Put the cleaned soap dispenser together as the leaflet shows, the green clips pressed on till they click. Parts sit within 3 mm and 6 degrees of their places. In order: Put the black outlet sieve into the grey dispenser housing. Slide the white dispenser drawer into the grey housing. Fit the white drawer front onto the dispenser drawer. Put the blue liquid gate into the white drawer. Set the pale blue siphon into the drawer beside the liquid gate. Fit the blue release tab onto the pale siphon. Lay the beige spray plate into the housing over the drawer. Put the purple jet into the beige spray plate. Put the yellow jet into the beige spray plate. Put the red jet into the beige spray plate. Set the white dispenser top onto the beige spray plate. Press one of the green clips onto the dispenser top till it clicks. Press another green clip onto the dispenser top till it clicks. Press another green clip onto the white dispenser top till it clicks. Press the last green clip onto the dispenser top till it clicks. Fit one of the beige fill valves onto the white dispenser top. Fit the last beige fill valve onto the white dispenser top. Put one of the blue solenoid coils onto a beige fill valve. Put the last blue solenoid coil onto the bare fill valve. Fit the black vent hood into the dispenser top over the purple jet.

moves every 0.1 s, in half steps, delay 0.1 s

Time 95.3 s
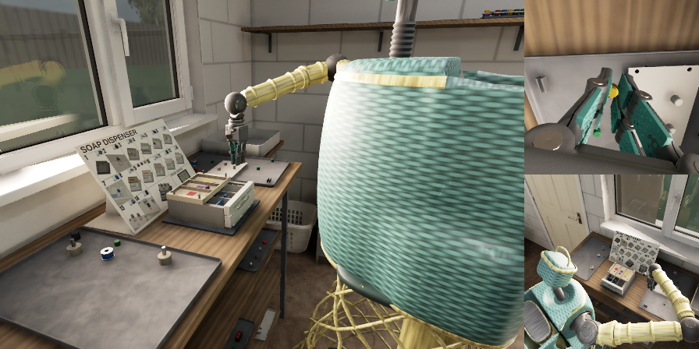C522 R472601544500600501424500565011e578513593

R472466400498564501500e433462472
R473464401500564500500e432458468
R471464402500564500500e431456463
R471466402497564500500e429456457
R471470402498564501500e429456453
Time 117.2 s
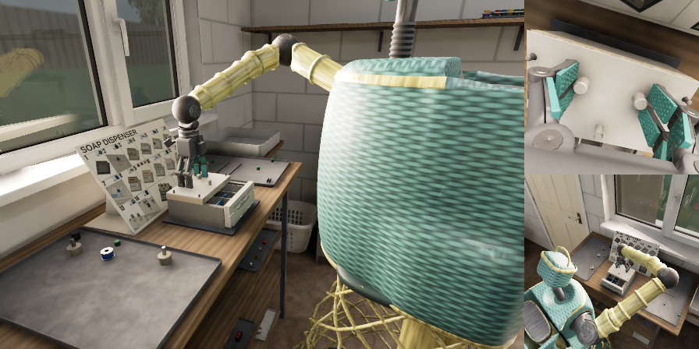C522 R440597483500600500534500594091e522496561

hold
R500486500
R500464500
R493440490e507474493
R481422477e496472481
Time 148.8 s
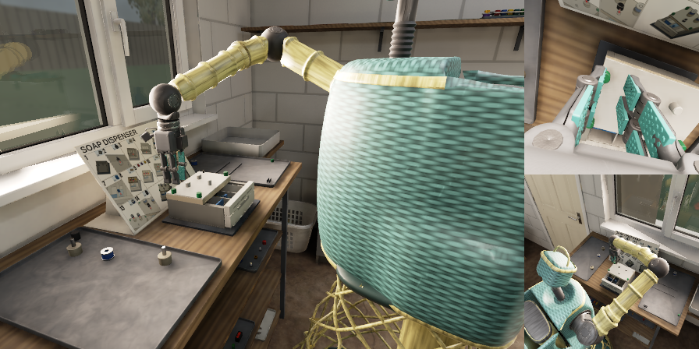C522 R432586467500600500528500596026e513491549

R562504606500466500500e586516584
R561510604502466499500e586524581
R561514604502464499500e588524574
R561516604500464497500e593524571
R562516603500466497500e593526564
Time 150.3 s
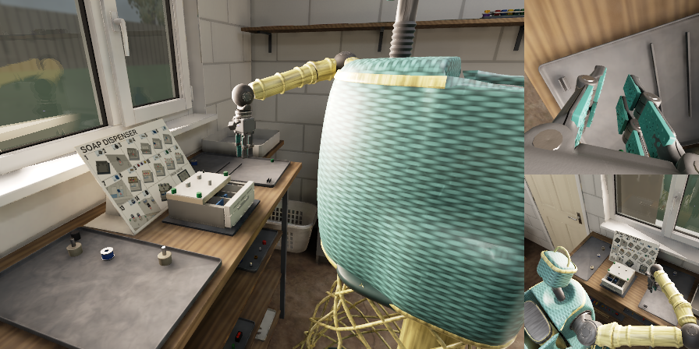C522 R482595551500600499436500577026e591512595

R560516603500466500500e591532506
R561520601502464499500e586532502
R560524603502464499500e579534500
R556526600502466499500e572530497
R554530594502468499500e561526495
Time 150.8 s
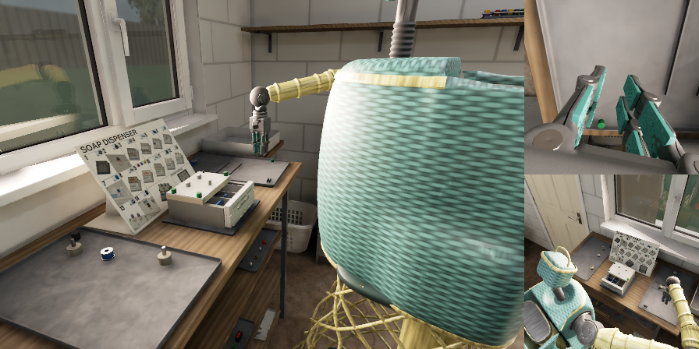C522 R498601580500600499415500552026e615522596

R545534576502474499500e546526496
R529536550502482499500
R514528527503490500500
hold
hold
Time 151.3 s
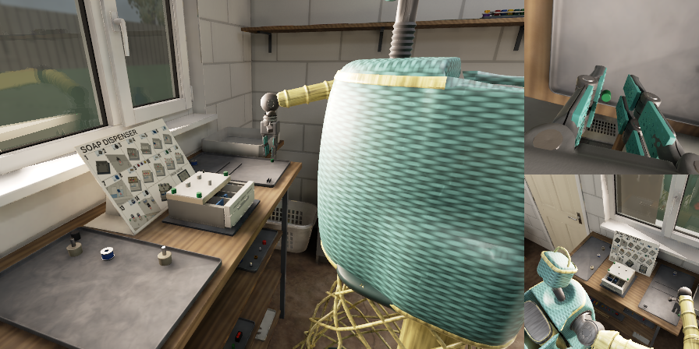C522 R509609597500600500406501534026e626528596

R500498497500500500500
hold
hold
R501512504
R503524508
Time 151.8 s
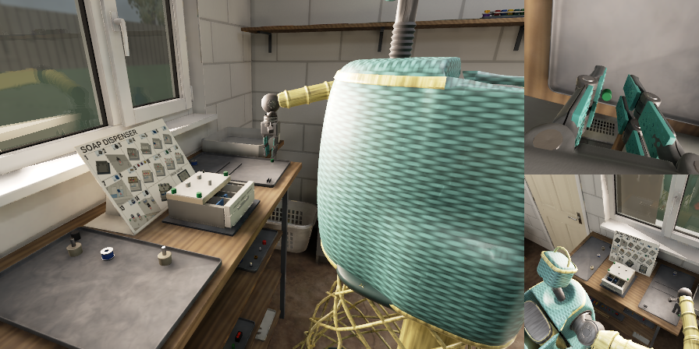C522 R509610598500600500406500533026e627528596

R504532509
R504532509
R502532506
R500528500
R499516498
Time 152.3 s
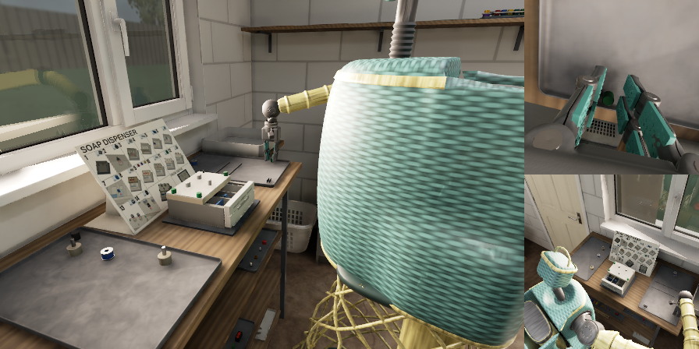C522 R510618600500600500406500533026e626530596

hold
hold
hold
R499500498500500500474
hold
hold
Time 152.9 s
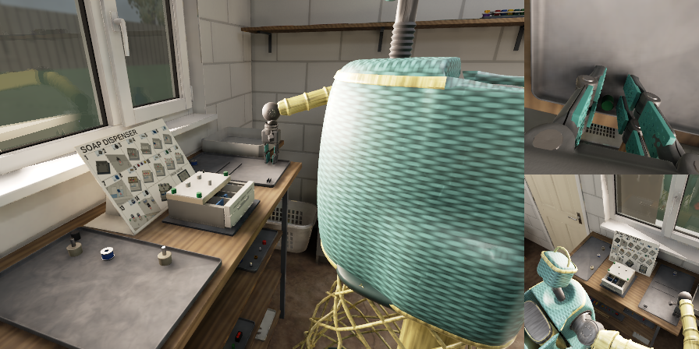C522 R510620600500600500406500533024e625530596

hold
R500484500
R500460500
R493434487500504500500e503488498
R480416470500512500500e492480499
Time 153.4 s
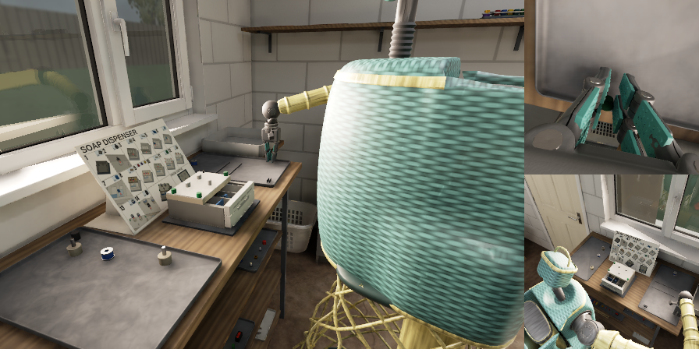C522 R510616600500600500406500533015e626529596

R461420447500524500500e471468501
R442440423500538497500e442464505
R429460406500546497500e420464506
R426472401500548500500e414464503
R426476401498548501500e411464500
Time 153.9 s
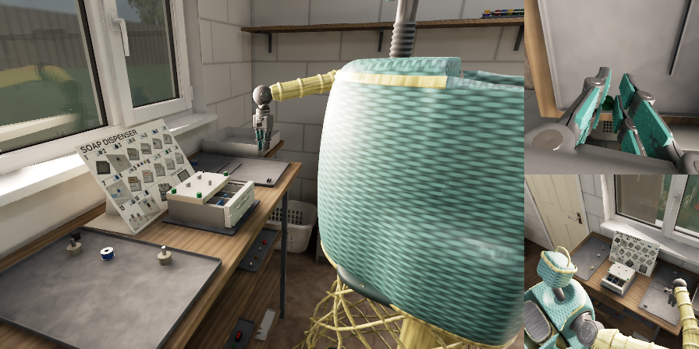C522 R498599585501600500418500557015e615521596

R427478400498548501500e405462495
R426480398498548501500e404462490
R424480399500548500500e399466487
R426480401500550500500e398466482
R426480401498550501500e399466477
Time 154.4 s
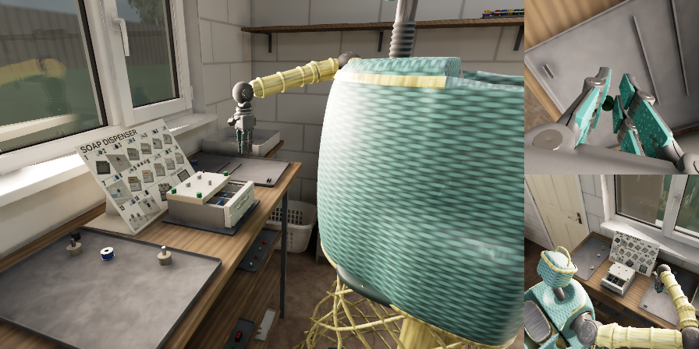C522 R478593558501600500450500587015e590511595

R424478399500548503500e396464469
R426480398500548500500e394464463
R426482398500550500500e395466458
R426484401498550501500e396470452
R427488402500548503500e398474448
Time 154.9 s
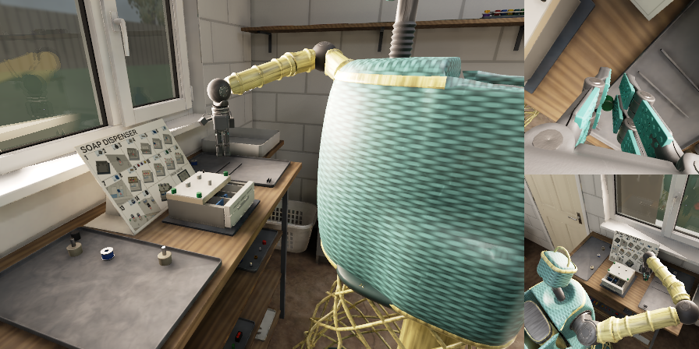C522 R458588531501600500494500600015e561501585

R429496406500546503500e403476444
R441508419498540501500e418488451
R460520445500528500500e441500466
R477522472500516500500
hold
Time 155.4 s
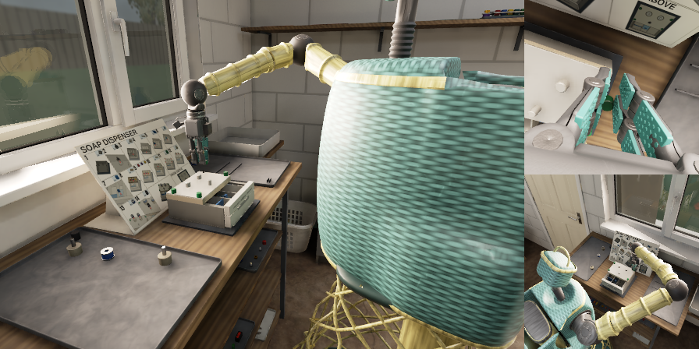C522 R441588509501600500531500595015e537496572

R500502500
hold
hold
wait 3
R500500500
hold
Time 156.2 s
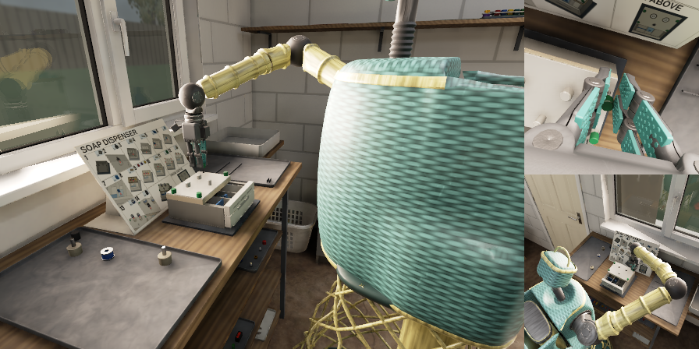C522 R440590508500600500534500594015e535497572

hold
R500506500
R501512502500500503500
R500514500
R500512500
R500512500
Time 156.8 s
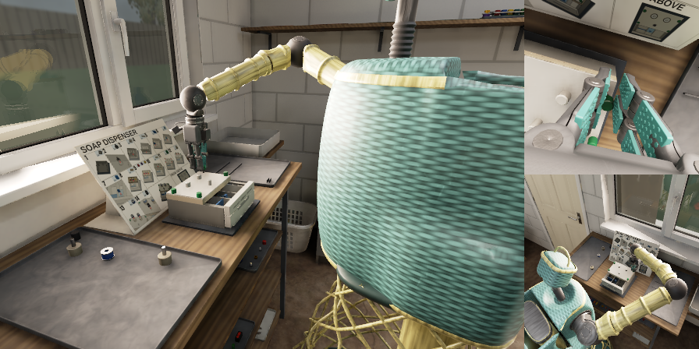C522 R440592508499600500534501594015e536498572

R500512500
R500512500
hold
hold
hold
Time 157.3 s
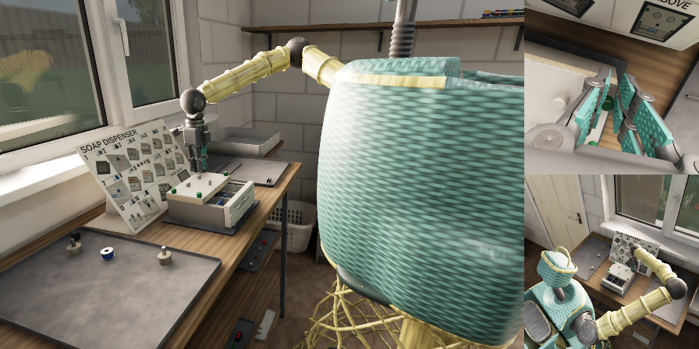C522 R440595508499600499534501594015e535499572

R500508500
R500518500e495514504
R500522500
R501528502
R501530502
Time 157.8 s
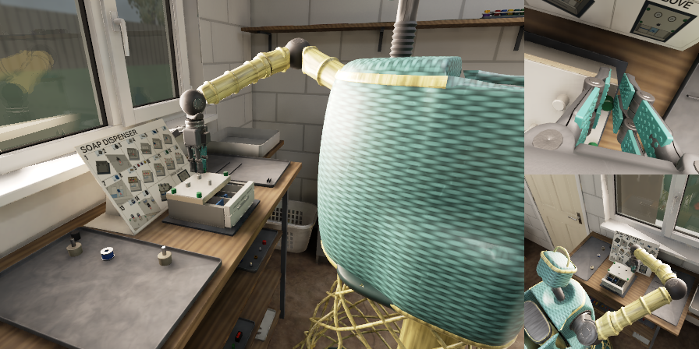C522 R440595508500600499534501594015e534500572

R501526502
R501514502
R501502502
R501496502
R501490502
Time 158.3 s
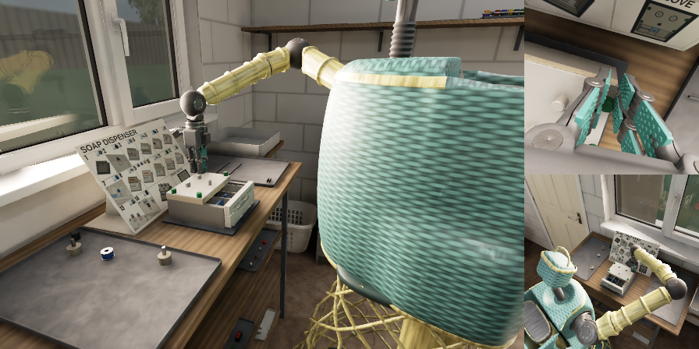C522 R440596508500600499534501594015e535499572

R500488500
hold
hold
hold
hold
R501488502499500498510
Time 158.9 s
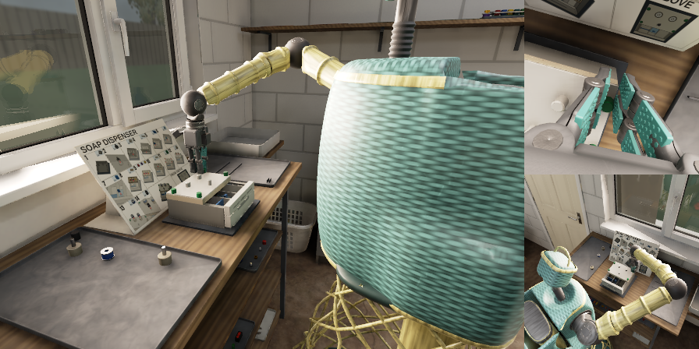C522 R440596508499600500534501594015e535499572

R501488502499500498509
hold
hold
R499494498e500502500
R499476498e504494499
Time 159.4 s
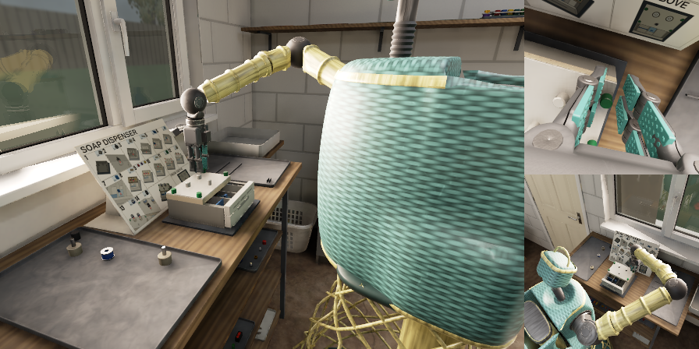C522 R440594508499600499534501594025e535498572

R502464499e507490500
R502462499
R499474498
R499488498
hold
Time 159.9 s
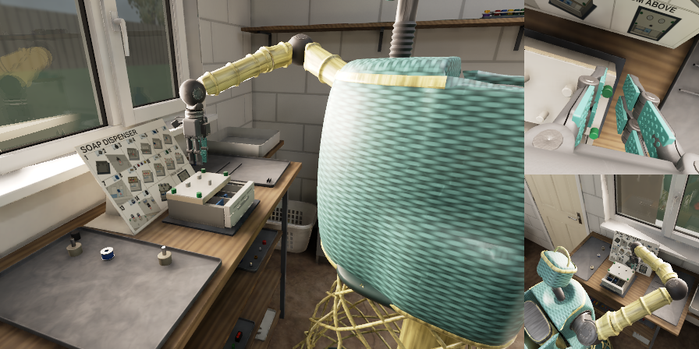C522 R440587508499600499534501594024e537496572

R500500500
hold
B500500505
B500500519
R498500497 B500500536
B500500548
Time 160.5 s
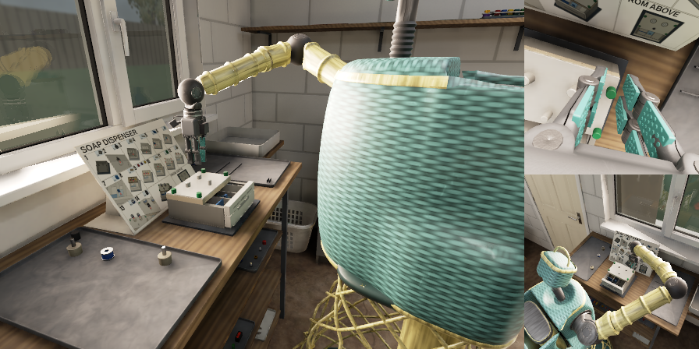C522 R438586505499600499532501595024e534495571

R497502495 B500500549
B500500540
B500500522
R504498503
R503498505
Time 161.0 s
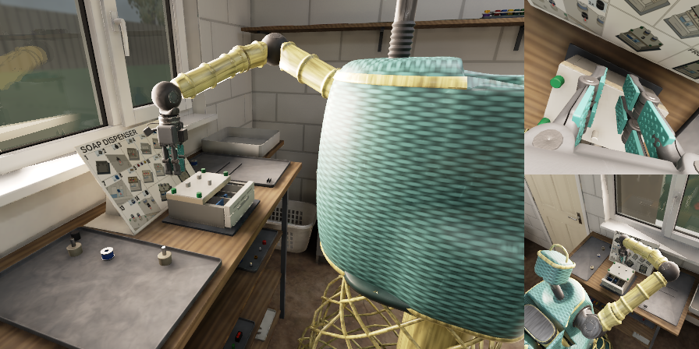C522 R426587482500600499518501598024e511495562

hold
hold
hold
hold
R494484483500502500520
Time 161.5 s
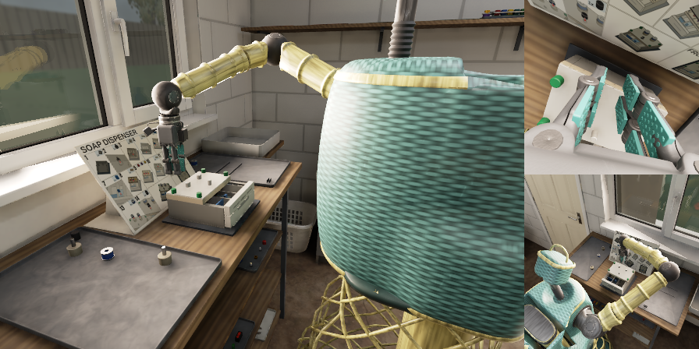C522 R426587483500600499518501598024e511495562

R483470461
R468476431500504500500e455488451
R456490408500506500500e438494433
R451506397500506500500e428502422
R451512397500506500500e428508417
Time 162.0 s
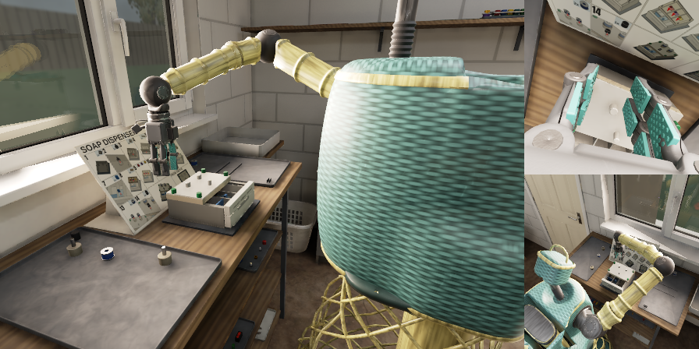C522 R420582470500600499521501598044e503493552

R454516398501508502500e431512416
R454516398501508502500e437512413
R451516397498506501500e440514411
R448518399498506501500e442522410
R442518406501506502500e446526409
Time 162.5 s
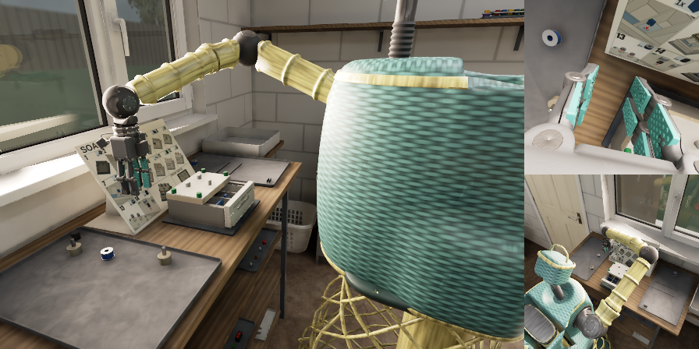C522 R407586443500600499527501596044e485496529

R432520413501506502500e448530405
R420520428499506503500e452536408
R408524445499506503500e457546414
R398528470501504502500e460558419
R401536489e466562427
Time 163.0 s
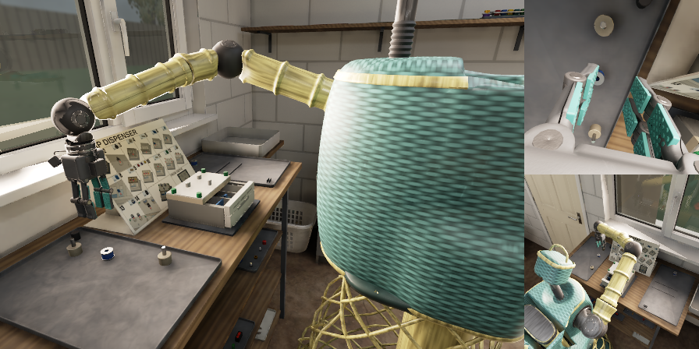C522 R388591421500600499532500595044e471505504

R428544500501502502500e476556452
R461546502e487540473
R484528504
R496510504499500503500
hold
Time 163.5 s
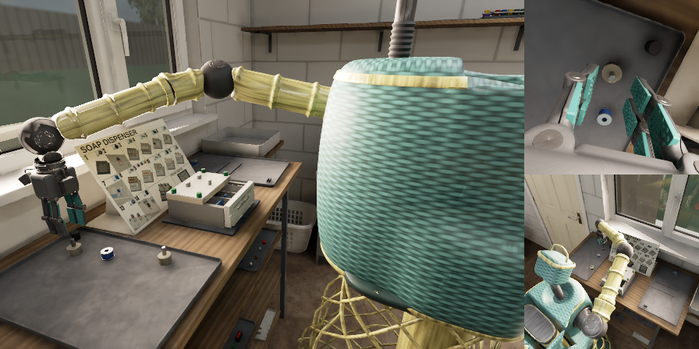C522 R372601419501600500534500594044e465518491

hold
R500514500
R499530498
R499540498
R498542501
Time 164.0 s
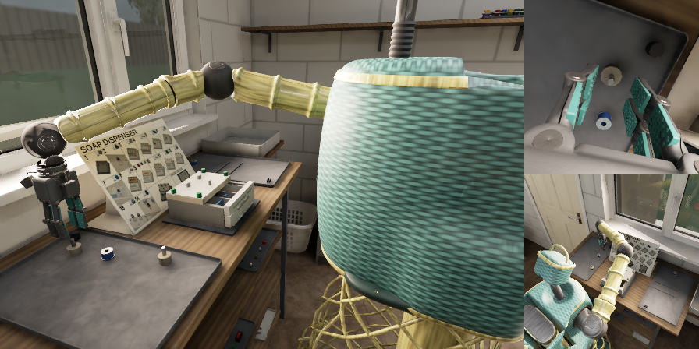C522 R372605420500600500534500594044e465519491

R500542500e496526500
R500544500e496528500
R501542502e496526500
R501538502e494524496
R500520500
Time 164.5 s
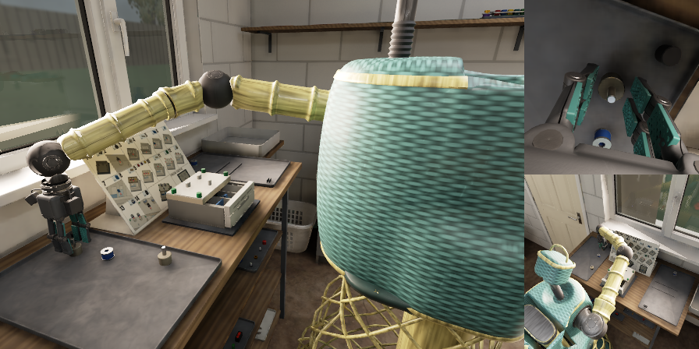C522 R371616420500600500534500594044e463526491

hold
hold
R500500500
hold
hold
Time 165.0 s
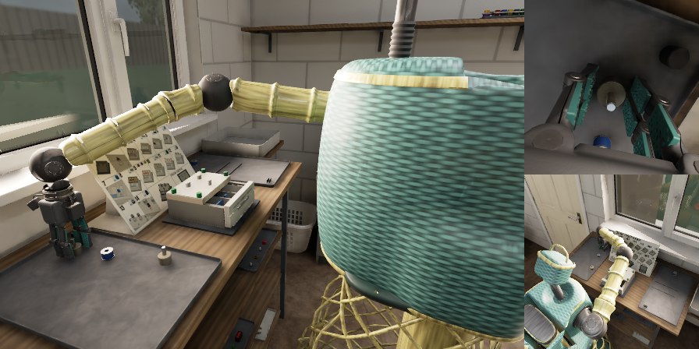C522 R371619420500600500534500594044e463527490

hold
R501500497
hold
hold
hold
R500498500500500500460
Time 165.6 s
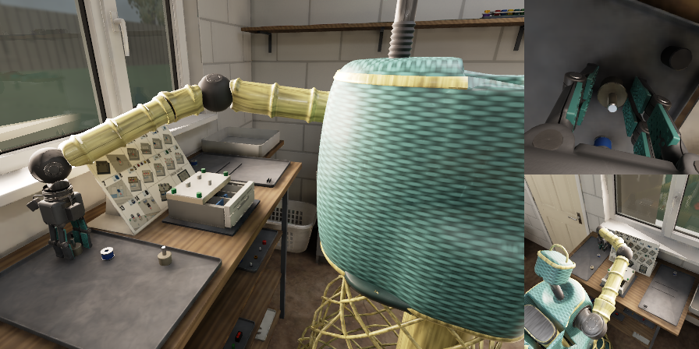C522 R371619419500600500534500594044e463527490

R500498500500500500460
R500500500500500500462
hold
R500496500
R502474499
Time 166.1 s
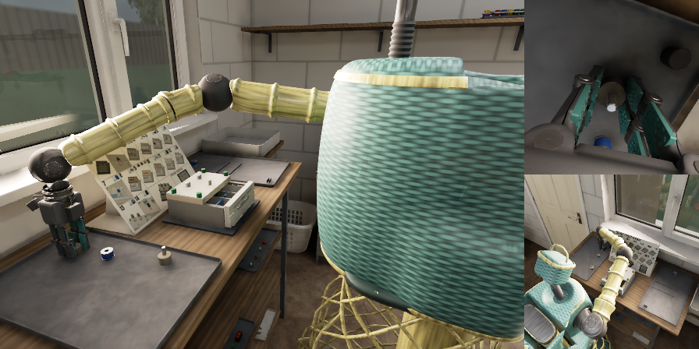C522 R371619420500600500534500594030e463527490

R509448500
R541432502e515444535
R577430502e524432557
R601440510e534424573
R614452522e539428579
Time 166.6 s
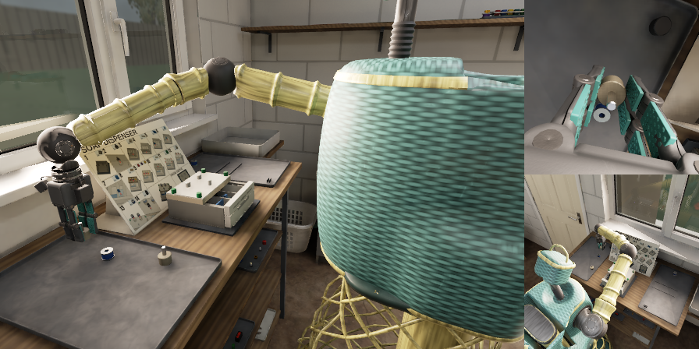C522 R382605420499600500534501594031e466516497

R611460543e545436587
R599462565e551444593
R588462583e558450599
R582464593e562458599
R578466598e567466599
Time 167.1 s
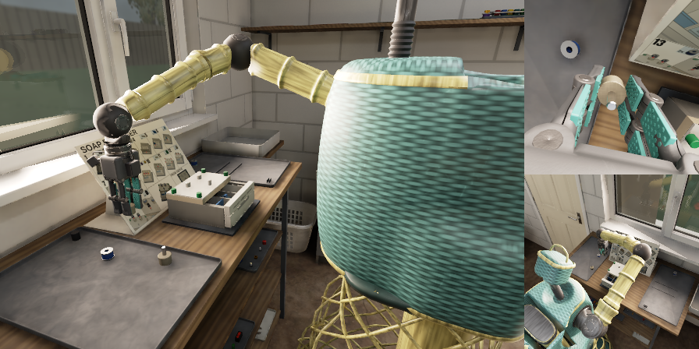C522 R409594435499600499534501594030e479498521

R574466600e572468596
R572470600e577472591
R570470601e580478590
R569478600e583482586
R564488593e578490577
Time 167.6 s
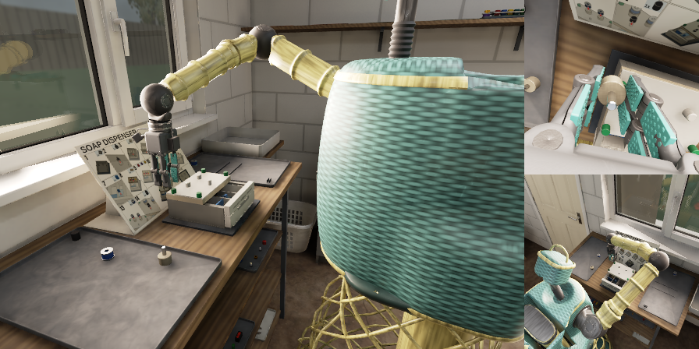C522 R428585462499600499534501594030e500490547

R550508569e555504557
R530522543e530510534
R512520521e509510513
hold
hold
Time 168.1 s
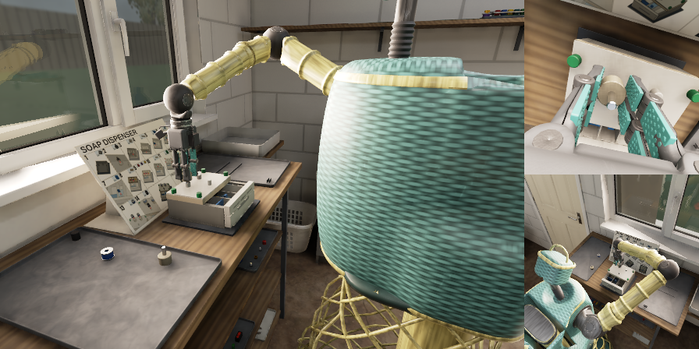C522 R437588475500600499534501594030e512490560

R502500499
hold
R500506500
R502512499502500499500
R502516499
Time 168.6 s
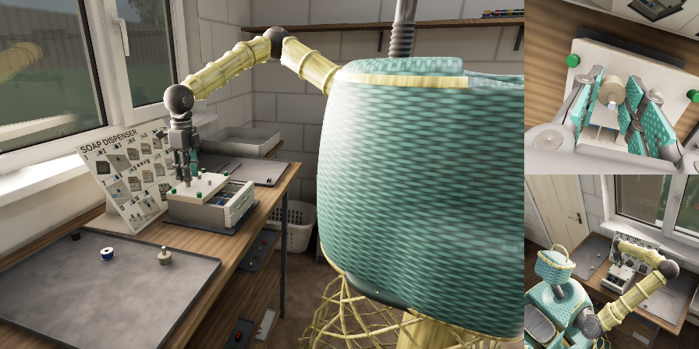C522 R437589475500600500534500594030e512490560

R500518500
R500520500
R500520500
R499512498
hold
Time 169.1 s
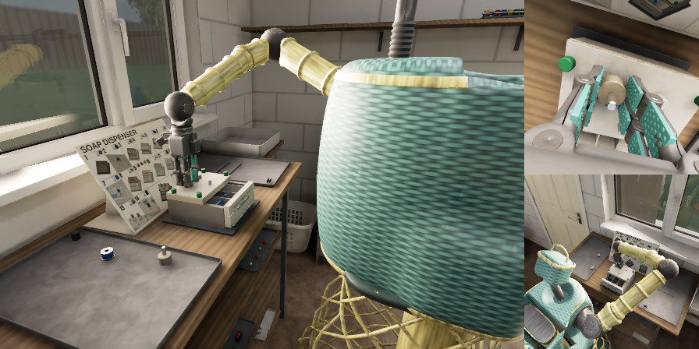C522 R437594475500600500534500594030e511491559

hold
hold
R502500499500500500514
hold
hold
R500500500
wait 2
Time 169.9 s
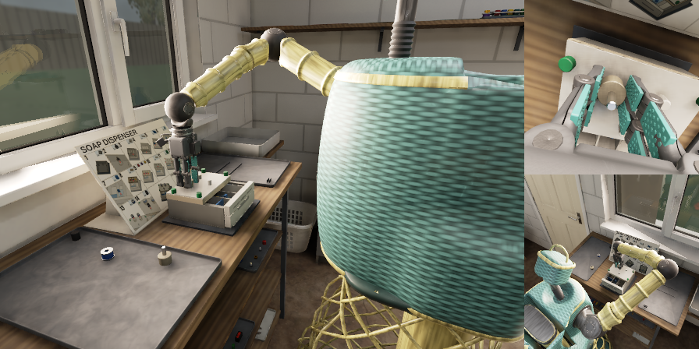C522 R438594475500600500534500594030e510491559

hold
hold
R500486500e504500504
R500460500e513488505
R499428498e521470501
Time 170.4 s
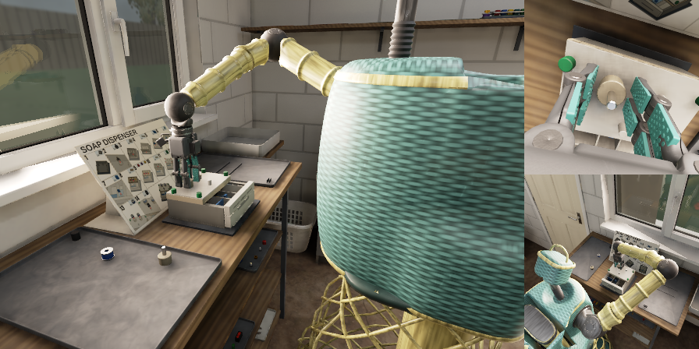C522 R438593475500600500534500594045e511492560

R500398496e528456497
R500412469e510456479
R497456421e472470452
R495504386e439488430
R494532376e425498421
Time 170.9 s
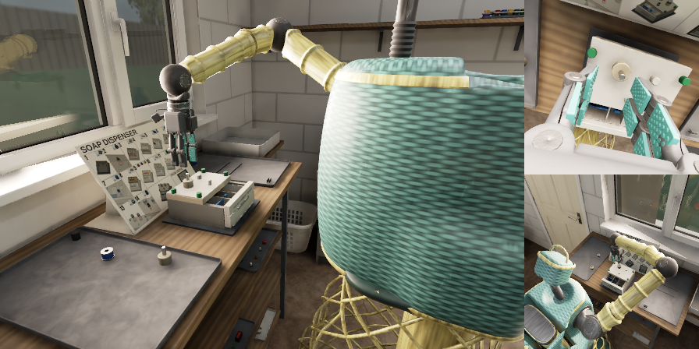C522 R438574468500600500534500594045e512483555

R496544379e425504417
R497546381e426510414
R497548381e430516412
R496548379e434516408
R496552384e439522408
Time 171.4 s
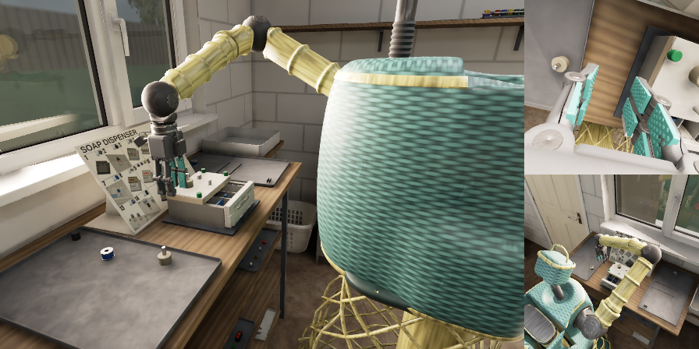C522 R436584435501600501534499594045e493484532

R496558393e442530410
R496560415e453532427
R498556447e466530454
R499540476
R501518493
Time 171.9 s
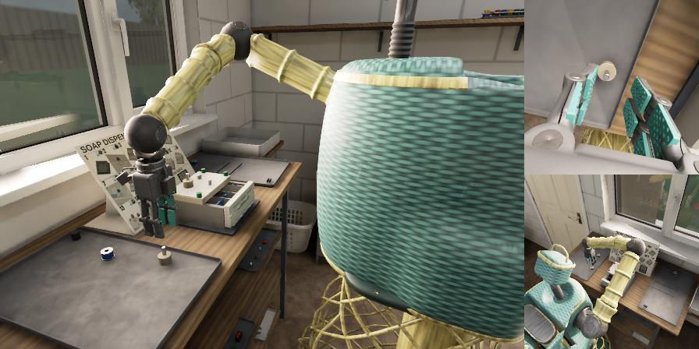C522 R435599410501600501534499594045e479491510

R500504500498500501500
hold
hold
R500516500
R502530499
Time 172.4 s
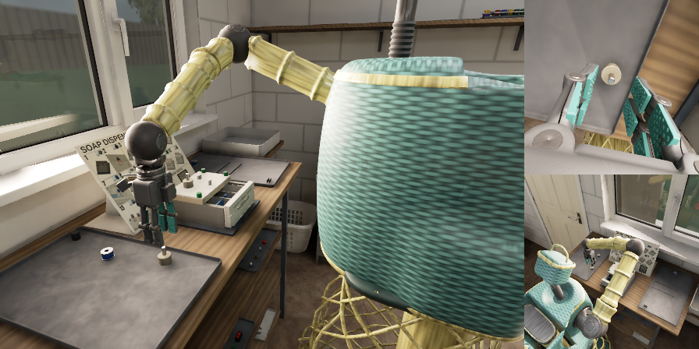C522 R435601409500600500534500594045e478492510

R502540499
R499540498e488522495
R499542498e487528497
R500544500
R500542500
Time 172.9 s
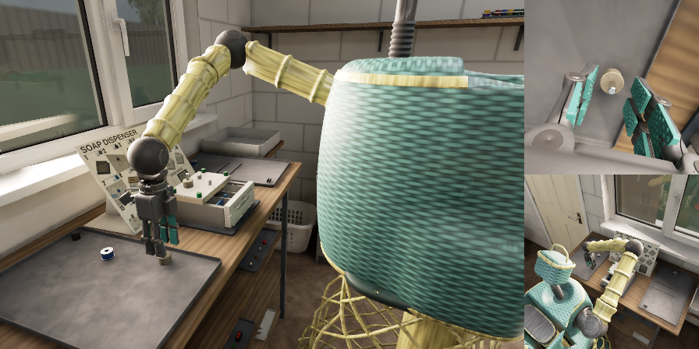C522 R435611409500600500534500594045e475497508

R502536499
R502522499
hold
R500500500
hold
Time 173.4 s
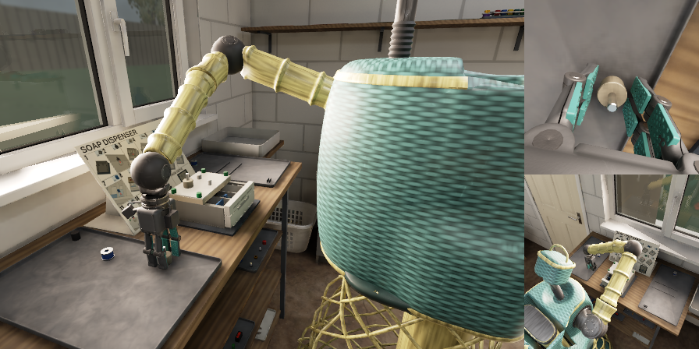C522 R435619409500600500534500594045e473500506

R500500500500500500460
R500500500500500500460
R500500500500500500460
R500498500500500500469
R500496500e501504506
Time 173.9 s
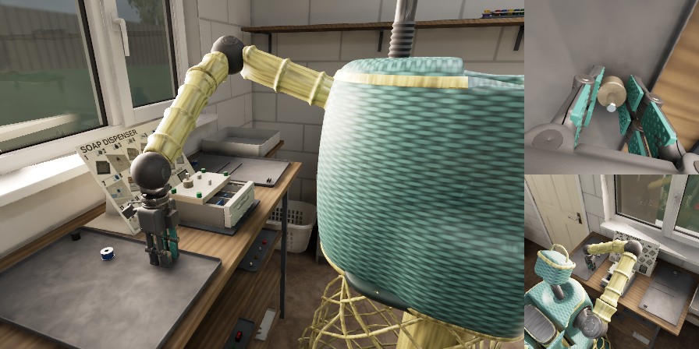C522 R435619409500600500534500594031e473500506

R500476500e505494511
R501452502e513476513
R503422514e526456525
R505406529e536450540
R505406555e545450560
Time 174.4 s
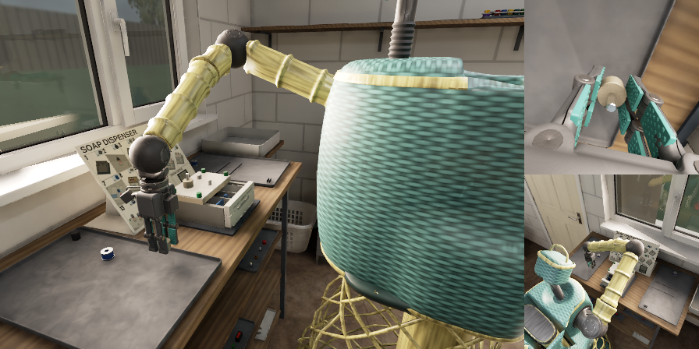C522 R435606411500600500534500594030e476496509

R508418579e553456576
R510434596e557466588
R510448605e561476591
R510458611e563484591
R511462613e567488590
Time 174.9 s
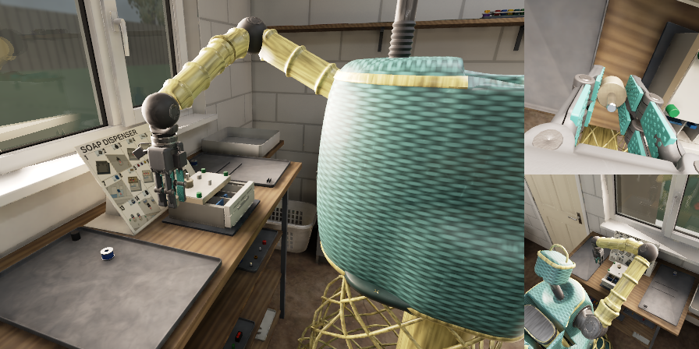C522 R438588434500600499534501594030e490485530

R511464613e569490586
R511466613e573492580
R511464613e577496578
R511466613e577498574
R511474613e575504570
